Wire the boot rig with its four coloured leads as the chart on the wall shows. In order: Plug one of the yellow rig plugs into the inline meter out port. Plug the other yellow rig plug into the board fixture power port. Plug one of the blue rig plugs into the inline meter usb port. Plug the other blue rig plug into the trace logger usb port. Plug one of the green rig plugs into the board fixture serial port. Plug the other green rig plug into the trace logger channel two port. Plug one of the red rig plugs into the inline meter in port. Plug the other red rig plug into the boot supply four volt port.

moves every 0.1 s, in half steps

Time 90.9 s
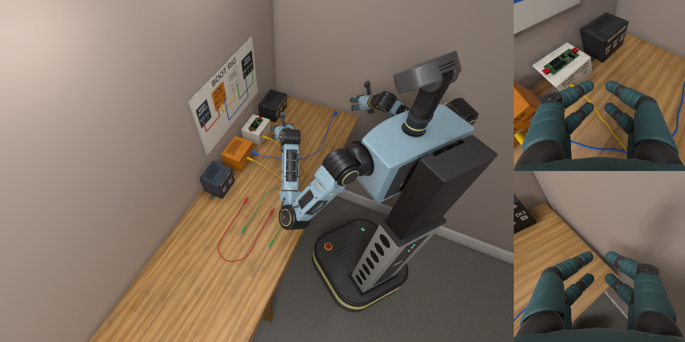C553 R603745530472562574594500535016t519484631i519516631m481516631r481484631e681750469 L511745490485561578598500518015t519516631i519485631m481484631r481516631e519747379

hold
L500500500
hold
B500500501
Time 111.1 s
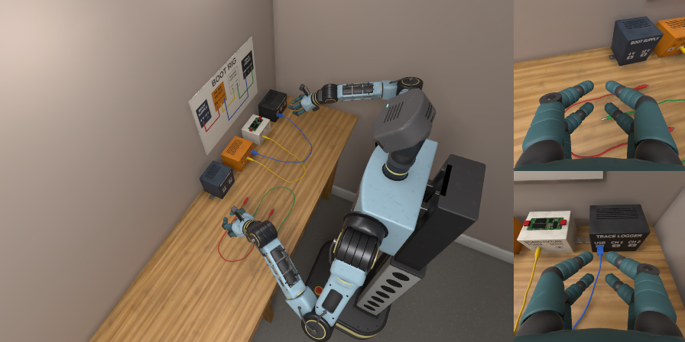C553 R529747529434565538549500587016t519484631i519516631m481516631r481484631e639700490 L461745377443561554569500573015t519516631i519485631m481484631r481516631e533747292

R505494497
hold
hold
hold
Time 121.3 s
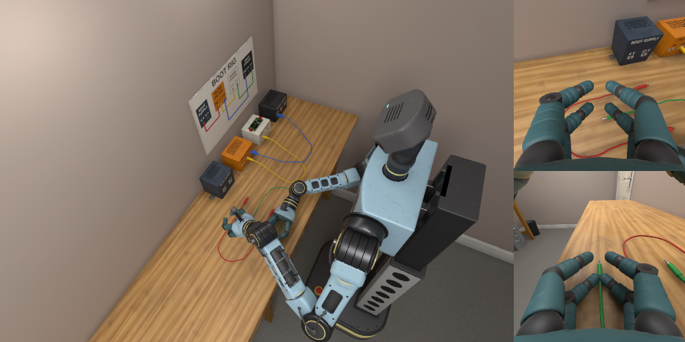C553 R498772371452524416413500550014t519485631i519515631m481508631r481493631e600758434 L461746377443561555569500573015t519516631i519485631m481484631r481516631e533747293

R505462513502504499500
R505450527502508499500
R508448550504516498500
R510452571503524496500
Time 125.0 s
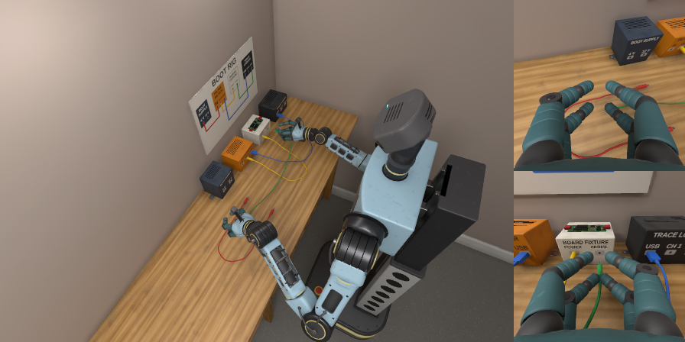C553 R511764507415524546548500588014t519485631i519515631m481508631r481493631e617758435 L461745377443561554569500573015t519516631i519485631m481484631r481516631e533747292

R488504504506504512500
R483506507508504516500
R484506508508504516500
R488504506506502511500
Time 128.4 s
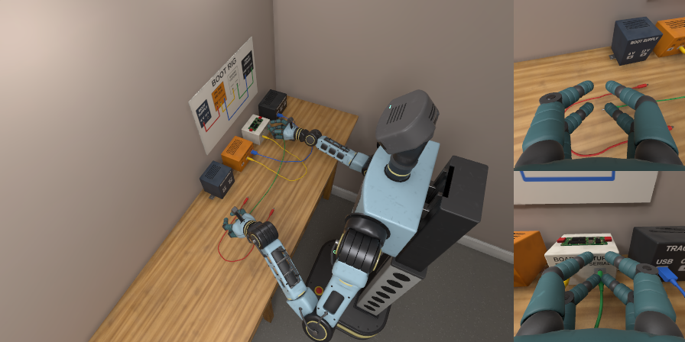C553 R499764513414513550550500586014t519485631i519515631m481511631r481495630e607758440 L461745377443561554569500573015t519516631i519485631m481484631r481516631e533747293

R495512503
Rr500505499
hold
Rr500505498
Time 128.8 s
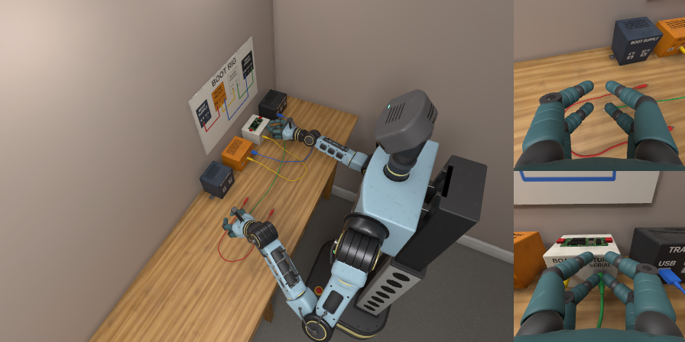C553 R499764513414512550550500586014t519485631i519515631m481511631r481494631e608758441 L461745377443561555569500573015t519516631i519485631m481484631r481516631e533747293

R497508504m500494498
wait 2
R492510506
R486514512
R479514516
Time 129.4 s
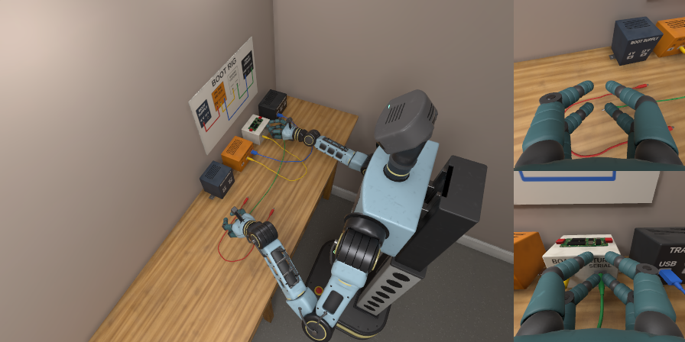C553 R498764513414512550550500587014t519485631i519515631m481512631r481494630e607758441 L461745376443561555569500573015t519516631i519485631m481484631r481516631e533747293

R477512517
R479508516
Rt500499501m500494498
R482506516t500498502m500495499
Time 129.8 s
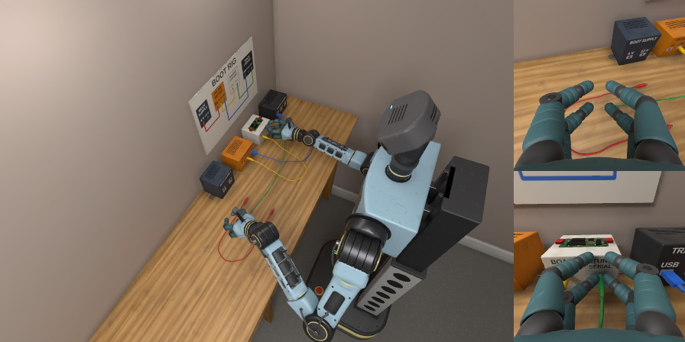C553 R498764514414512549550500587014t518485630i519515631m481512631r481493630e607757443 L462745376443561555569500572015t519516631i519485631m481484631r481516631e533747293

Rt500498503
R482512516
R482516516t501497504m500496499
hold
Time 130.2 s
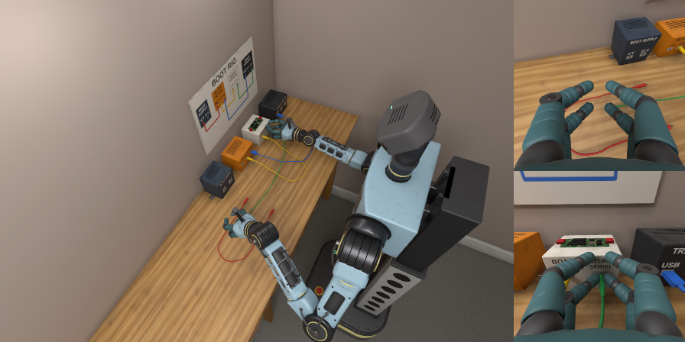C553 R498764513413511549549500587013t518486631i519515631m481513632r481494630e607757444 L462745376443561555569500572015t519516631i519485631m481484631r481516631e533747293

hold
R479512516
R478510514
hold
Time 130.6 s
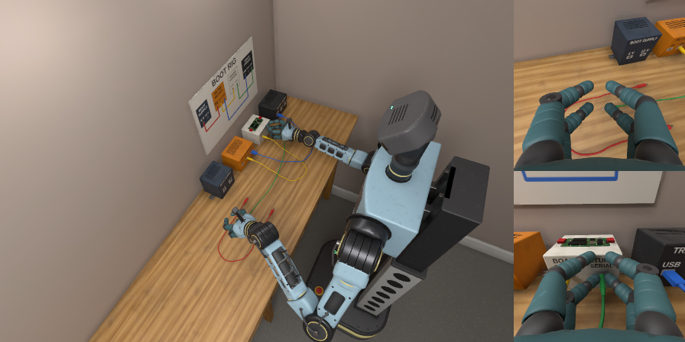C553 R498764513413510549549500587011t519488632i519515631m481515632r481494630e607757444 L462745376443561555569500572015t519516631i519485631m481484631r481516631e532747293

hold
R482510521
R483510524
hold
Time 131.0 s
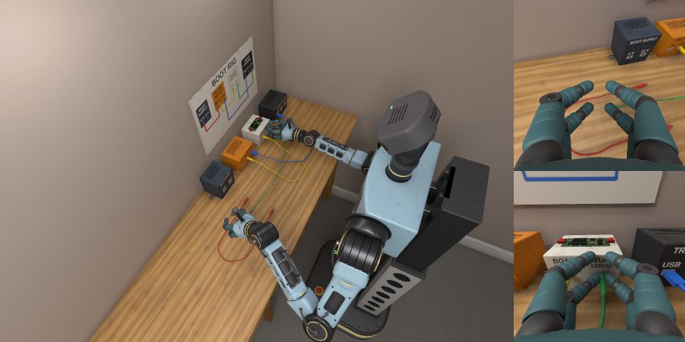C553 R498764513413510549549500587012t519487632i519515631m481515632r481494630e608757444 L462745376443561555569500573015t519516631i519485631m481484631r481516631e532747293

hold
R479510520
R478510518
hold
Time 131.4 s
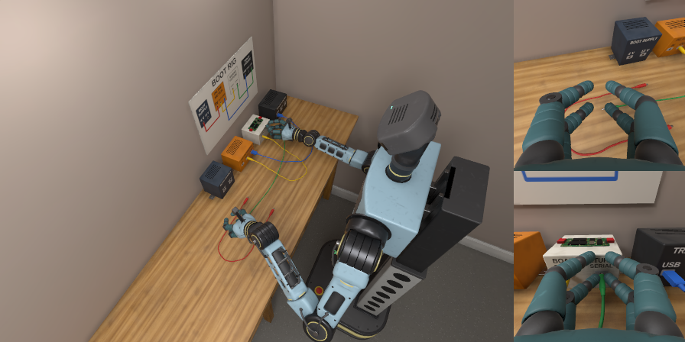C553 R498764513413510548549500587012t519487632i519515631m481514632r481494630e608757444 L462745376443561555569500572015t519516631i519485631m481484631r481516631e532747293

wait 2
R476512524
R474512527
R474510527
R474508527
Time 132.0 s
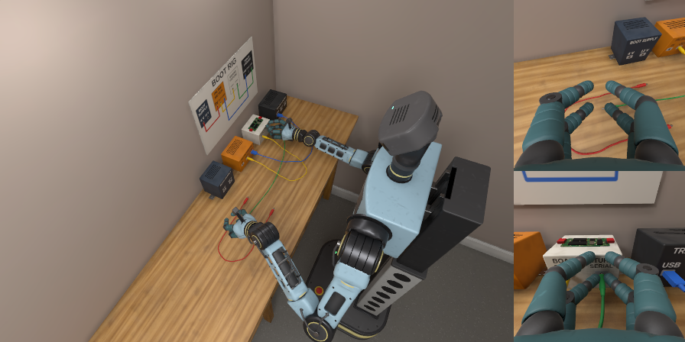C553 R498764513413510548548500587012t519487632i519515631m481514632r481494630e608757445 L462745376443561555569500572015t519516631i519485631m481484631r481516631e532747293

R474508527m500495499
Rt500497502m500496499
R474514527
R474518527
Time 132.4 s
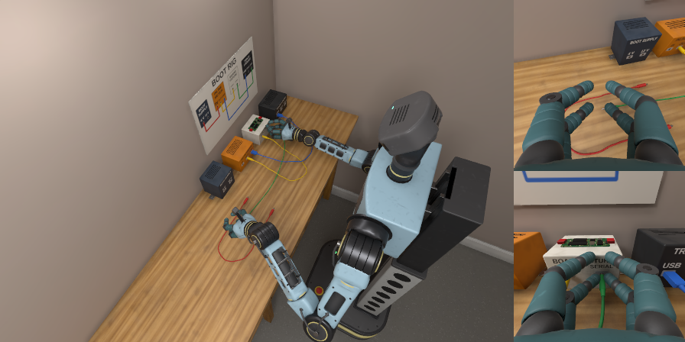C553 R498764513413510548548500588012t519487631i519515631m481514632r481494630e608757446 L462745376443561555569500572015t519516631i519485631m481484631r481516631e532747293

R474520527
hold
R473516526
R472512524
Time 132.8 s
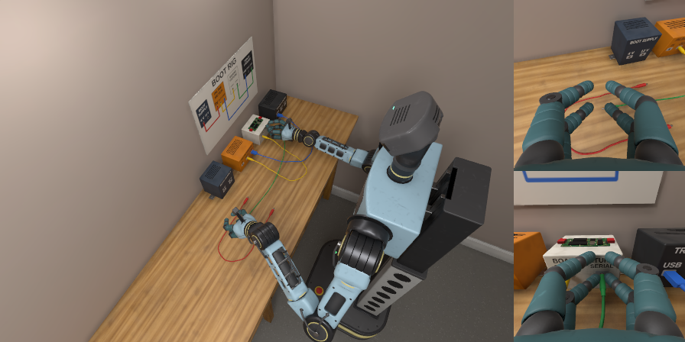C553 R498764513413510548548500588012t519488631i519515631m481515633r481494630e608756446 L462745376443561555569500572015t519516631i519485631m481484631r481516631e532747293

hold
Rm500496499
R475512529
R477512534i500499500
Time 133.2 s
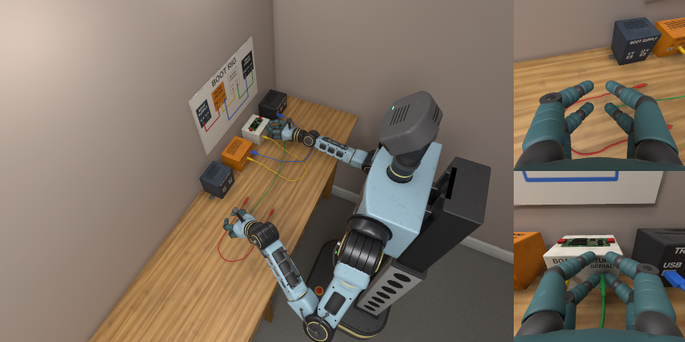C553 R498764513413510548548500587011t519488631i519515631m481515633r481494630e607757445 L462745376443561555569500572015t519516631i519485631m481484631r481516631e532747293

Rt500498501
hold
R493510508499500498500
Ri500502501
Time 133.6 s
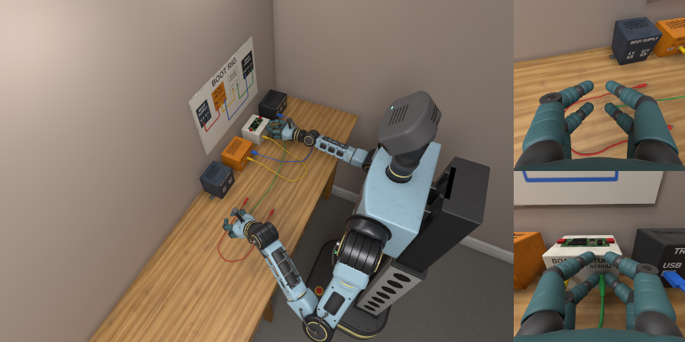C553 R498765514412509547548500588011t519487631i519514631m481514633r481494630e608756446 L461745376443561555569500573015t519516631i519485631m481484631r481516631e532747293

Ri500503501
Ri500503502
Ri500504502
R489508513496504497500i500505502
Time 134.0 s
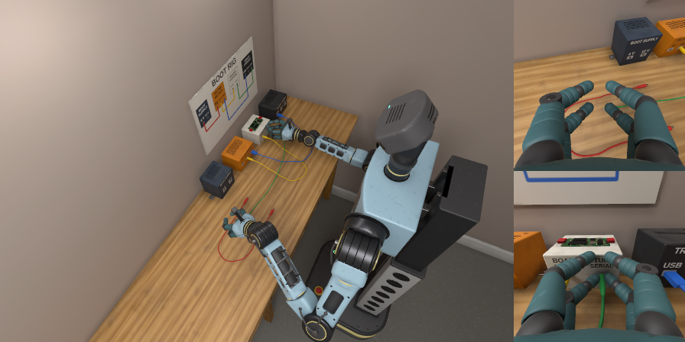C553 R498765513413509548548500588011t519487631i519515631m481515633r481494630e609757446 L461745376443561555569500573015t519516631i519485631m481484631r481516631e533747293

R481508519495506496500
R472508524496508493500
R463508528496506493500i500501500
R462508531i500502500
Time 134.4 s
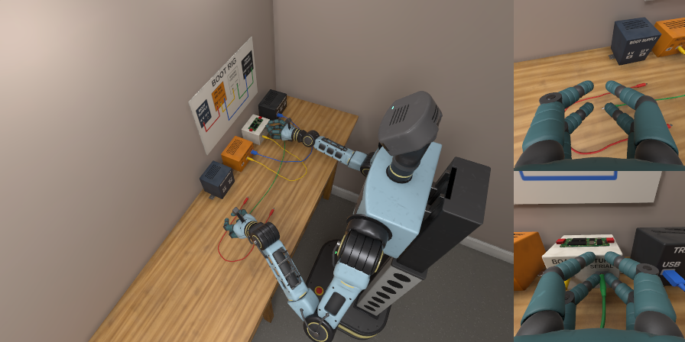C553 R498764513414511550550500587011t519487630i519515631m481515633r481494630e606757443 L462744376443561555569500572015t519516631i519485631m481484631r481516631e533747293

R463504533
R491512509499500498500i500502502m500497500
Ri500501502
Ri500499502
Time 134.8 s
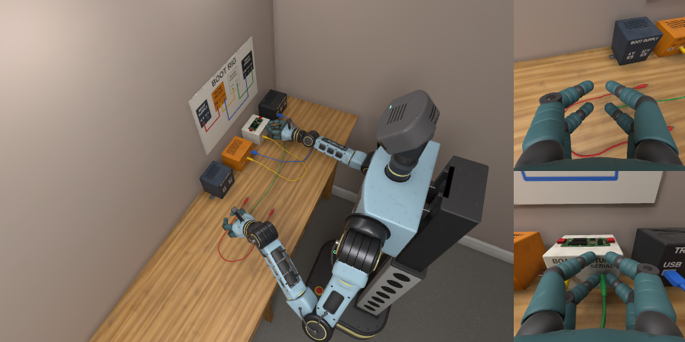C553 R498765513414510549549500587011t519488630i519515631m481516634r481495630e607757443 L461745377443561555569500573015t519516631i519485631m481484631r481516631e532747293

hold
hold
R488508511
R489508510i500501499
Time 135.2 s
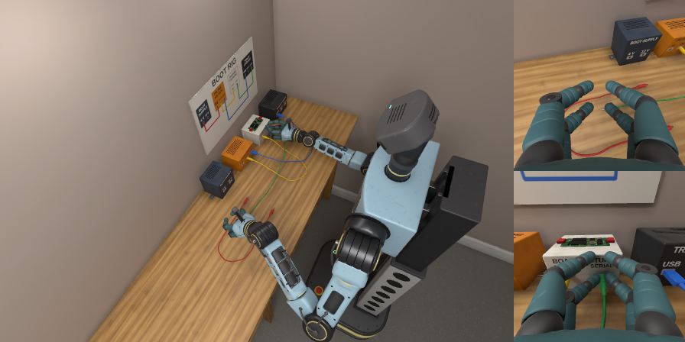C553 R498765513414510550550500587010t519488631i519515631m481516634r481494630e607757442 L461745376443561555569500573015t519516631i519485631m481484631r481516631e533747293

R490508507
R493508508t500499501m500498500r500503499
R495506507497500495500t500499501i500500501m500499500r500501500
R497506508497498495500t500498500i500501501m500501500r500498500
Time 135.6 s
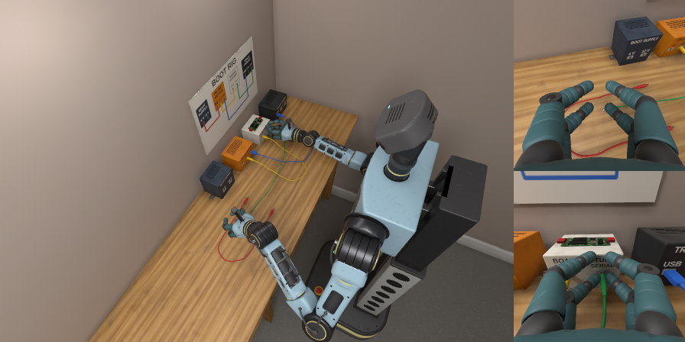C553 R498765513414511549549500587011t520488630i519515631m481517634r481494630e607757442 L461745376443561555569500573015t519516631i519485631m481484631r481516631e533747293

R502506508496498493500t500495500i500503501m500503499r500496500
R505506506495498494500t500494500i500505500m500504499r500495499
R510504502495498496500r500497500
R514502497i500506501r500498500
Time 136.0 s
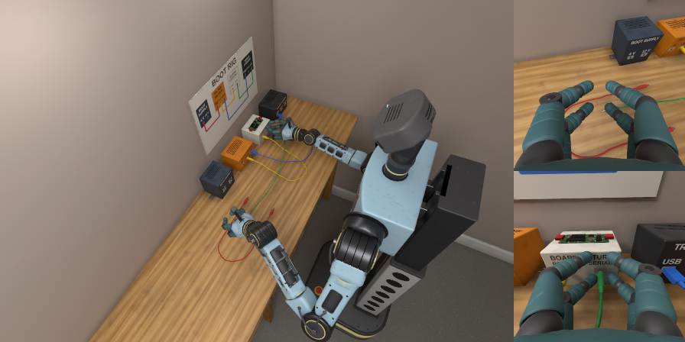C553 R498766514413515547548501588019t520483630i519518631m481520633r481490630e608757443 L461746377443561554569500573015t519516631i519485631m481484631r481516631e533747293

R517498493i500504501
R520498492t500501500i500499501m500501500
R516498492
R513500495
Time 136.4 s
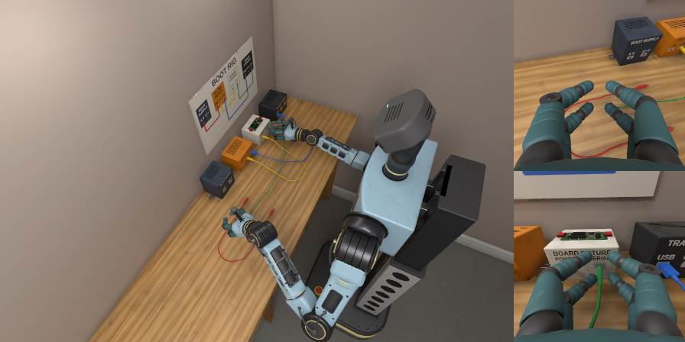C553 R501766512413515547548501588019t520483630i519519632m481521633r481489630e611758441 L461745377443561554569500573015t519516631i519485631m481484631r481516631e533747292

Rt500501500i500499500
hold
R504498498
hold
hold
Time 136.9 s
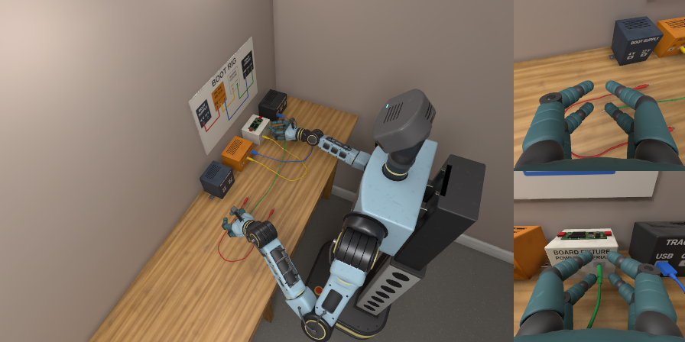C553 R502765512413515547548501588018t520484630i519518632m481521633r481489631e612758441 L461745377443561554569500573015t519516631i519485631m481484631r481516631e533747292

R505498497
R507496496503498501500
R508496494
R510496493
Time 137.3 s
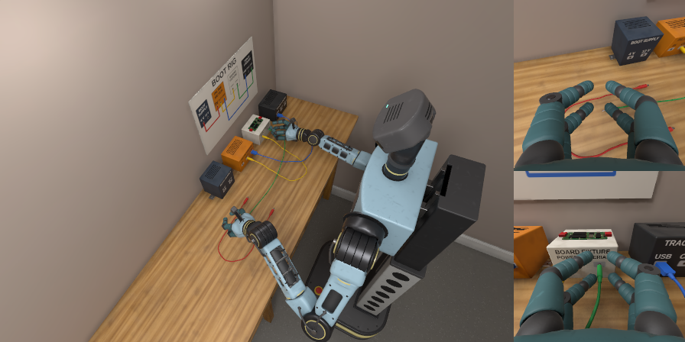C553 R503765512413515547547500588018t520484630i519518632m481521633r481489631e613758441 L461745377443561554569500573015t519516631i519485631m481484631r481516631e533747292

R506496495501500502500m500500499r500496500
Rt499499501i500499500m500498499r500495501
R502498499i500499499m500497498r500495500
Rr500497500
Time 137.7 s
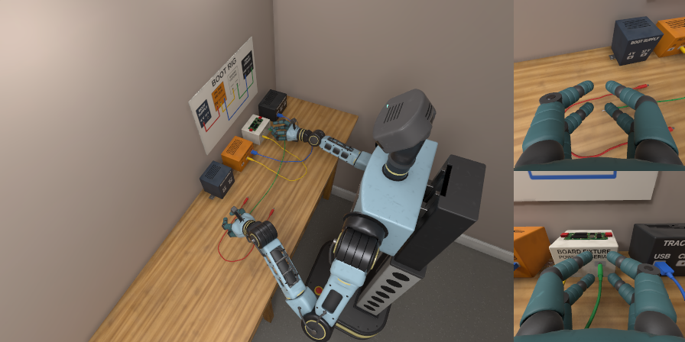C553 R503765511413514547547500588018t519483631i519518632m481520632r481485631e614758441 L461745377443561554569500573015t519516631i519485631m481484631r481516631e533747292

Rm500498499
hold
Rm500499500
R504498500
hold
R504500500
hold
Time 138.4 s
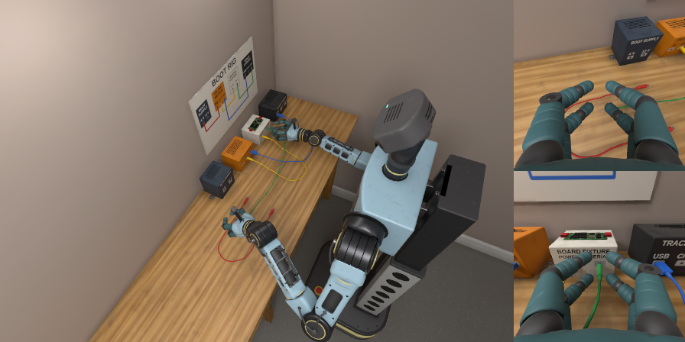C553 R504765511413514547547500588018t519483631i519517631m481517631r481483631e614758441 L461745377443561554569500573015t519516631i519485631m481484631r481516631e533747292

hold
Rt500505500i500496500m500494500r500504500
hold
Rt500506500i500496500r500504500
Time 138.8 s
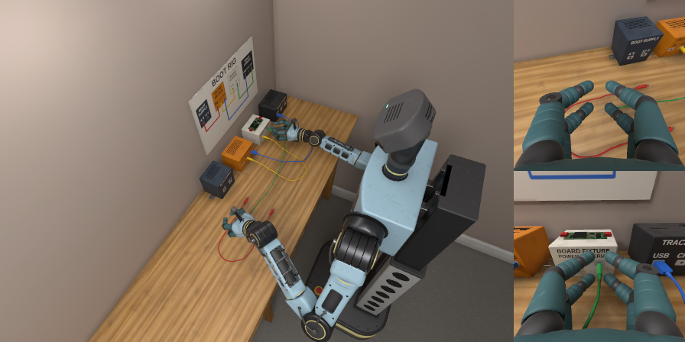C553 R504765511413514547547500588011t519487631i519514631m481513631r481486631e614758441 L461745377443561554569500573015t519516631i519485631m481484631r481516631e533747292

Rt500506500i500496500m500494500r500504500
Rt500505500i500496500m500494500r500504500
Rt500506500i500496501m500494500r500504501
Rt500506500i500496501m500494500r500504501
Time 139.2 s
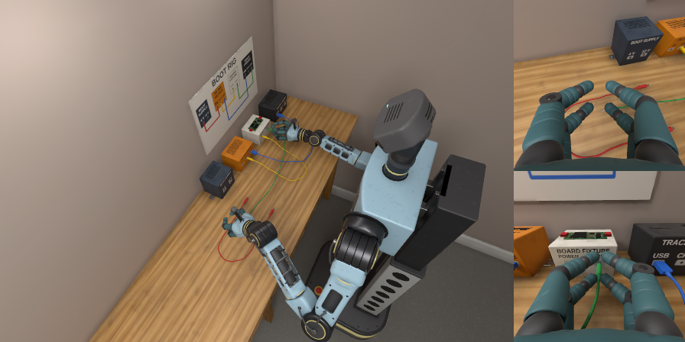C553 R504765511413514547547500588000t519494631i519510631m481508632r481490631e614758441 L461745377443561554569500573015t519516631i519485631m481484631r481516631e533747292

Rt500506500i500495500m500494500r500505500
Rt500505500i500494500m500493500r500506500
Ri500493499m500498499r500507499
Ri500492499r500503499
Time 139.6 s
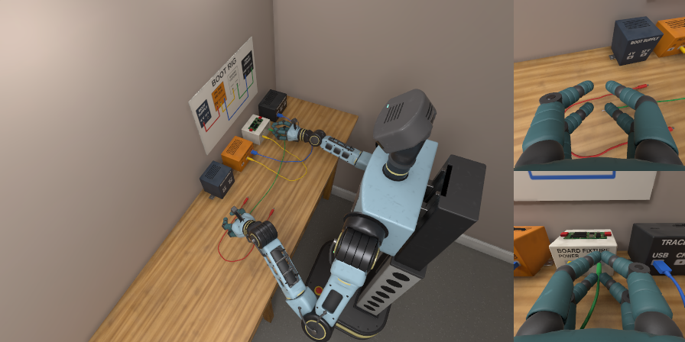C553 R504765511413514547547500588000t519496633i519509633m481507633r481491633e614758441 L461745377443561554569500573015t519516631i519485631m481484631r481516631e533747293

Rt500504498i500494498m500494497r500505498
Rt500509496i500488494m500485494r500512495
Ri500488494r500512495
Rt500509496
Ri500487494m500486494r500513495
Rt500510495i500485493m500485493r500514493
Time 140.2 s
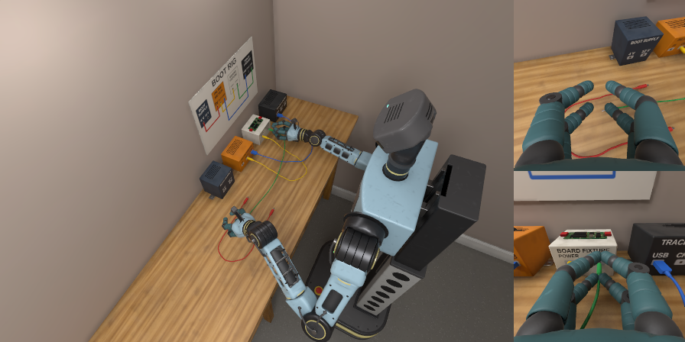C553 R504765511413514547547500588000t519498632i519508633m481505632r481492632e614758441 L461745377443561554569500573015t519516631i519485631m481484631r481516631e533747293

Rt500511494i500484492m500483492r500516492
Ri500483491m500482491r500517492
Rt500512493i500482490m500481490r500518491
Rt500513494i500480490m500480490r500519491
Rt500513493i500479489m500479488r500520489
Rt500488500i500507499m500479489
Rt500487500
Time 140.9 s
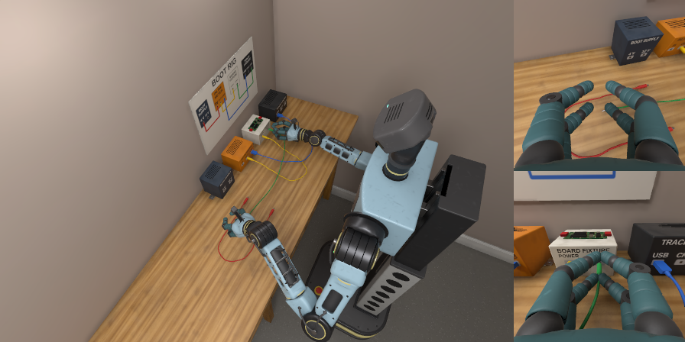C553 R504765511413514547547500588000t519494631i519509631m481504632r481492632e614758441 L461745377443561554569500573015t519516631i519485631m481484631r481516631e533747293

Rt500488500
hold
Rm500480489
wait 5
R495498503
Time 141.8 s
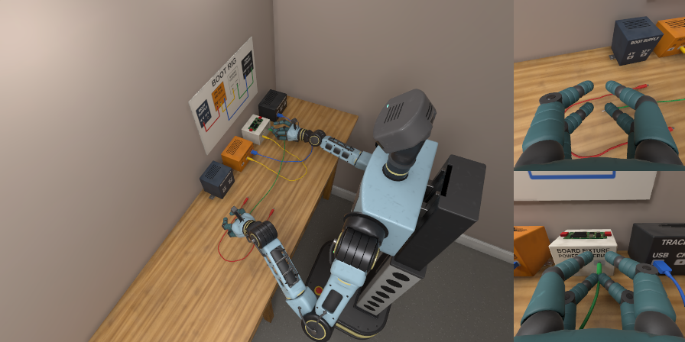C553 R504765511413514547547500588014t519484632i519515631m481504632r481492632e614758441 L461745377443561554569500573015t519516631i519485631m481484631r481516631e533747293

R489498506
R486498507
R482498509
Rm500484492
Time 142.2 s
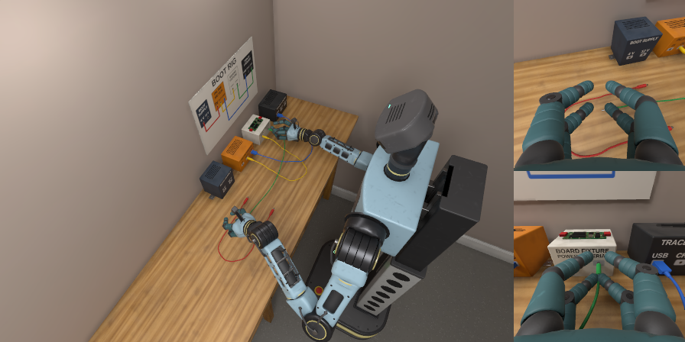C553 R504765512413515547548500588014t519484632i519515631m481503631r481492632e613758441 L461745377443561555569500572015t519516631i519485631m481484631r481516631e533747293

Rr500521490
hold
hold
R482498505
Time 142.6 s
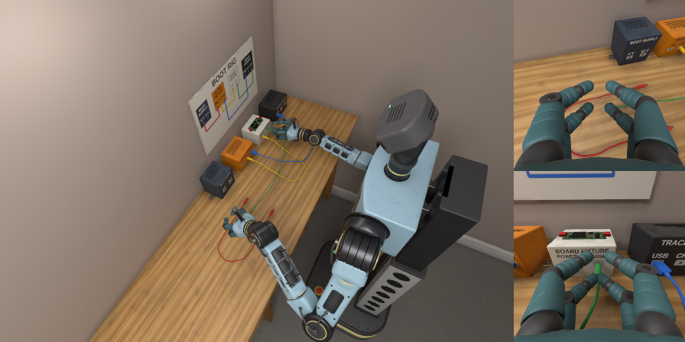C553 R504765512413515547548500588014t519484632i519515631m481503631r481492632e613758441 L461745377443561555569500572015t519516631i519485631m481484631r481516631e533747293

Rm500490496
R479498504
hold
R477500508
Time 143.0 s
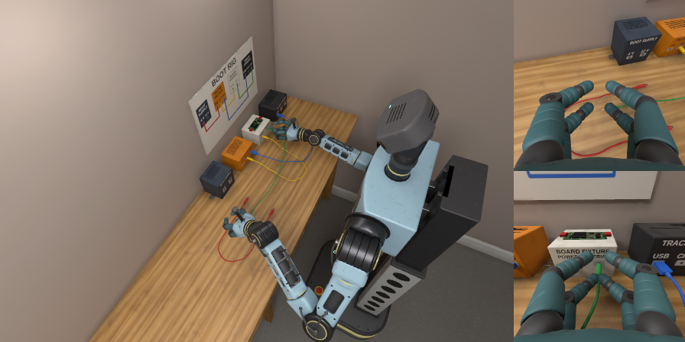C553 R504765511413515547548500588014t519484632i519515631m481504631r481493632e612758441 L462745377443561555569500572015t519516631i519485631m481484631r481516631e533747293

hold
R476500510m500493498
hold
Rm500493498
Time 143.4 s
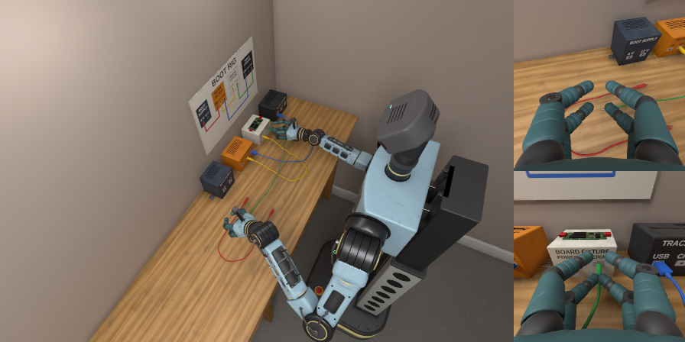C553 R503765512413515547548500588014t519484632i519515631m481505631r481493631e612758441 L462745377443561555569500572015t519516631i519485631m481484631r481516631e533747293

R475500509
hold
hold
Rm500494499
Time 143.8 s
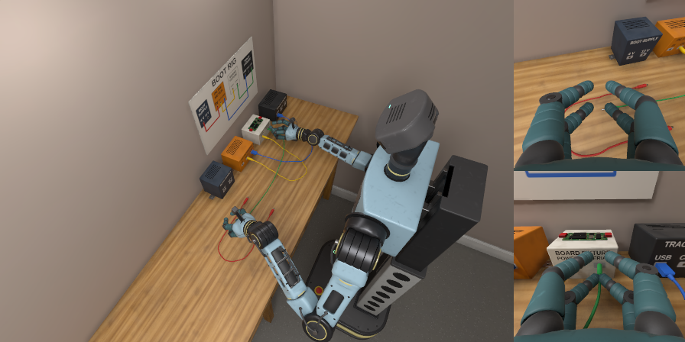C553 R502765512413515547548500588014t519484632i519515631m481505631r481494631e611758441 L461745377443561555569500573015t519516631i519485631m481484631r481516631e533747293

hold
hold
hold
R490500503
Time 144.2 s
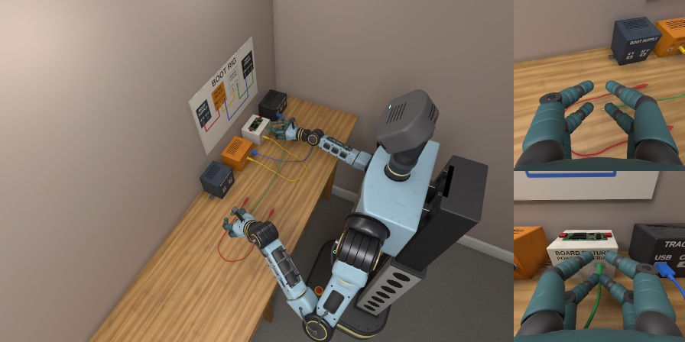C553 R502765512413515547548500588014t519484632i519515631m481505631r481494631e611758441 L462745377443561555569500573015t519516631i519485631m481484631r481516631e533747293

R497500499m500497499
R503500496m500496499
R504500495
R505500497
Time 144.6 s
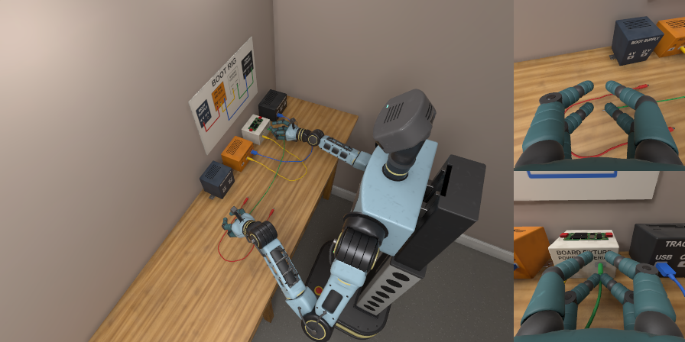C553 R503765511413515547547500588014t519484632i519515631m481508632r481495631e613758441 L461746377443561554569500573015t519516631i519485631m481484631r481516631e533747293

hold
Rm500494498
R504498498m500494498
hold
Ri500501500m500508499r500499498
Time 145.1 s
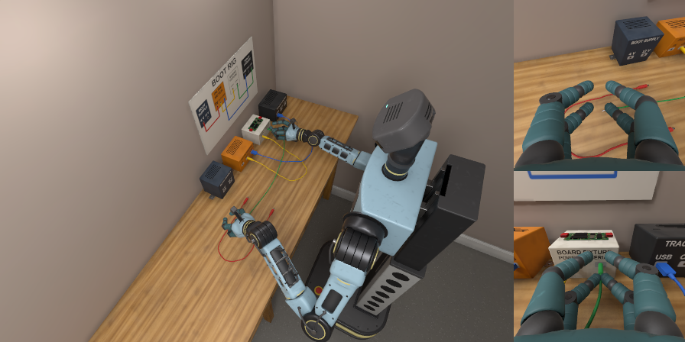C553 R503765511413514547547500588014t519484632i519515631m481509632r481496631e613758441 L461745377443561554569500573015t519516631i519485631m481484631r481516631e533747292

Rm500510499r500485500
Rm500510498r500483499
Rm500505499r500484499
Rm500500499r500496500
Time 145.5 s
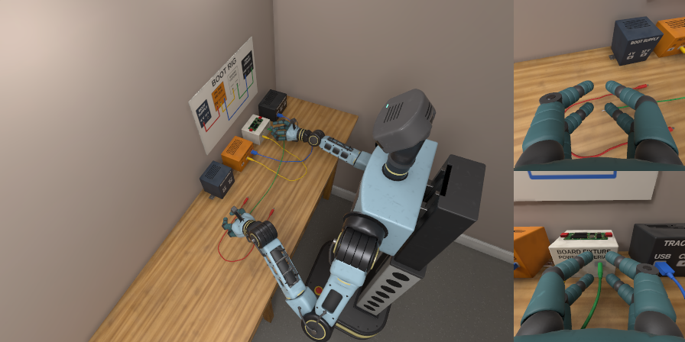C553 R503765511413514547547500588015t519484632i519516631m481518631r481482631e614758441 L461745377443561555569500572015t519516631i519485631m481484631r481516631e533747292

Rm500498500r500502500
hold
R500498500
hold
hold
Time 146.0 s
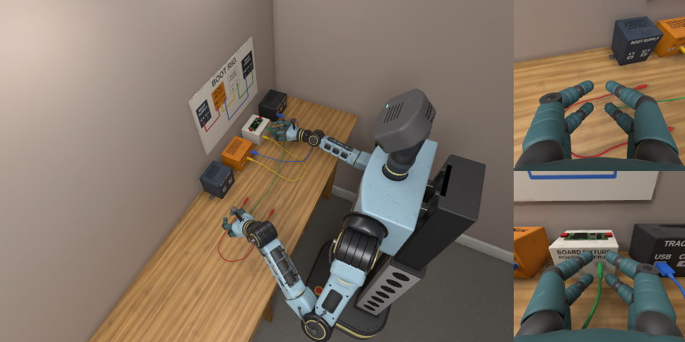C553 R503765511413514547547500588015t519484632i519516631m481516631r481483631e613758441 L461745377443561554569500573015t519516631i519485631m481484631r481516631e533747292

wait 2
R507492496
R514484493499500498500
R523472488497500495500
R530462484494500489500
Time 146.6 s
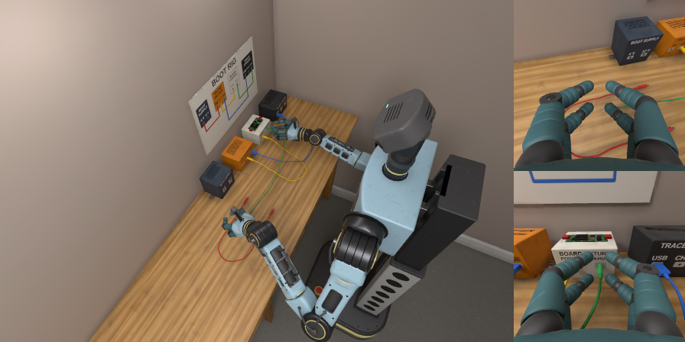C553 R505762510413515547547500588015t519484632i519516631m481516631r481483631e614758439 L461745377443561554569500573015t519516631i519485631m481484631r481516631e533747292

R532454483490500481500
R530454484486500473500
R527458486483500468500
R524462490481500465500
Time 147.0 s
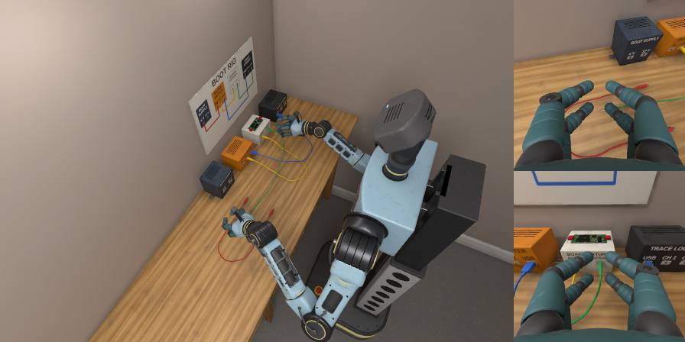C553 R510755507416531545547500588015t519484632i519516631m481516631r481483631e611759434 L461745377443561554569500573015t519516631i519485631m481484631r481516631e533747293

R522466491481500463500
R520468492481502463500
R519470490481502465500
R518470491481500467500
